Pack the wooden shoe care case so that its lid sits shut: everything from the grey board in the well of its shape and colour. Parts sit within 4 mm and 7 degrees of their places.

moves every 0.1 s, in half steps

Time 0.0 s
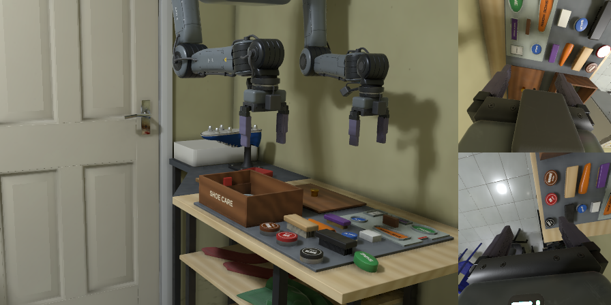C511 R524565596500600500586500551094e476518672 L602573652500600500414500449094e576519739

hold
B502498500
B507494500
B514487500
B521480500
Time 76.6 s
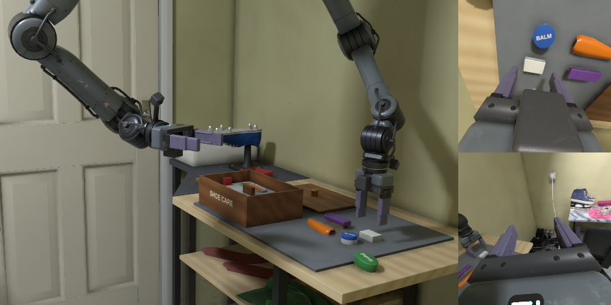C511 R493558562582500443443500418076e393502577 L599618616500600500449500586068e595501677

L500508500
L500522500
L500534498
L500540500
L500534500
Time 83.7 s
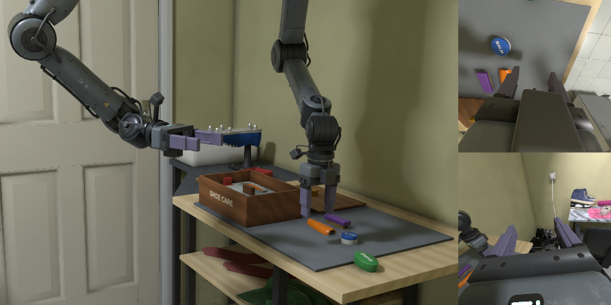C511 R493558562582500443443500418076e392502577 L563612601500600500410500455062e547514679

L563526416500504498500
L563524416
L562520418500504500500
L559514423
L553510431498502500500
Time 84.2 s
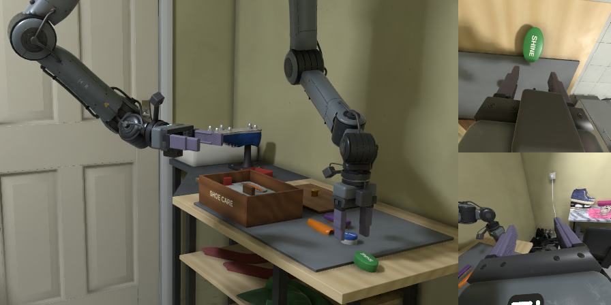C511 R493558562582500443443500418076e392502577 L580618578500600500409500458062e556520653

L539506451
L522502472
L509500487
hold
hold
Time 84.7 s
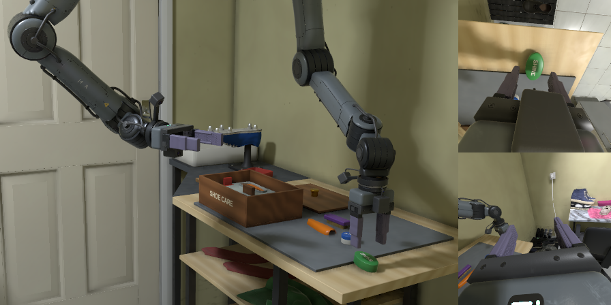C511 R493558562582500443443500418076e392502577 L586619571500600500409500459062e559519645

hold
L499514504514500505500
L498530507524500512500
L498536500515500511500
L497540503
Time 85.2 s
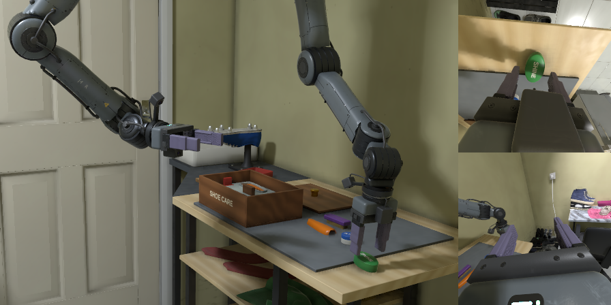C511 R493558562582500443443500418076e392502577 L586624571494599510409498459062e562518635

L497532505502500500500
L500516500
L501506498
hold
hold
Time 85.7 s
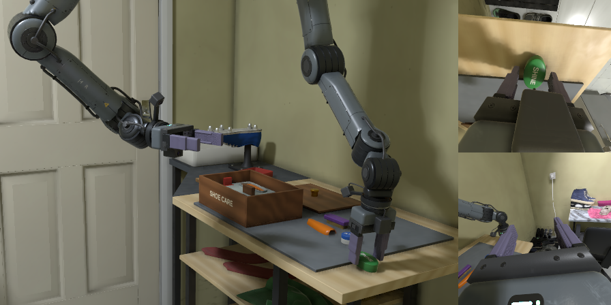C511 R493558562582500443443500418076e392502577 L586629572494599511409499459062e564517631

L502500500500500500468
hold
hold
hold
hold
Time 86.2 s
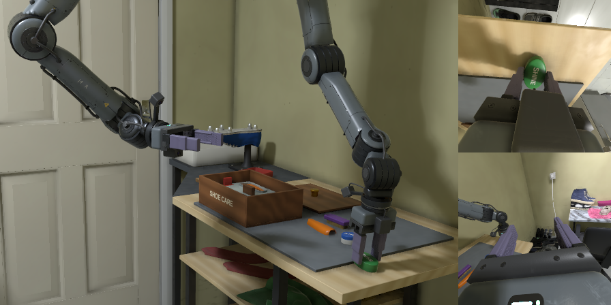C511 R493558562582500443443500418076e392502577 L586629572494599511409499459042e564517631

hold
hold
hold
L497482503
L491464513
L474452537
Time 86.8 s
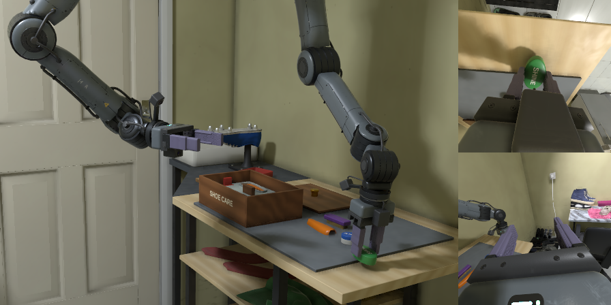C511 R493558562582500443443500418076e392502577 L584623574494599511409499459041e562518636

L457444558498498499500
L445450574
L439460584498498499500
L437468586498498499500
L434474589498496499500
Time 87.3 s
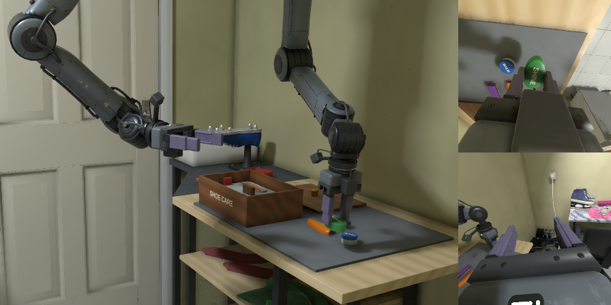C511 R493558562582500443443500418076e392502577 L569611595495600508410499457041e548518665

L434476589
L434478589498498500500
L435480587498498499500
L435482587
L436482589498498499500e523450583
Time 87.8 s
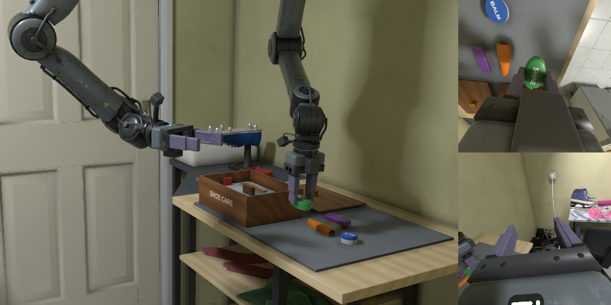C511 R493558562582500443443500418076e392502577 L550606619497600506411500455041e545508692

L434482589498496499500e534448576
L436482589e537448565
L435484587498498500500
L436486589498498499500
L434486589498498499500
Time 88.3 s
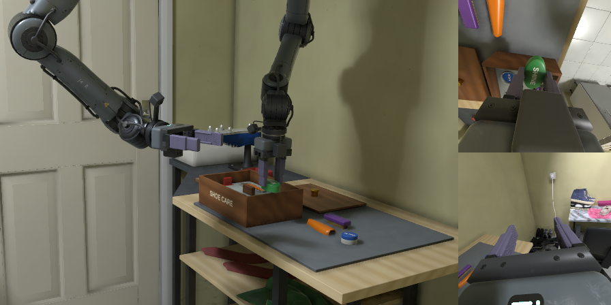C511 R493558562582500443443500418076e393502577 L531601643498600504412500453041e554494709

L436488589498498499500
L436488589498498499500
L434490589498496499500
L434492589
L433496587498498499500e487480516
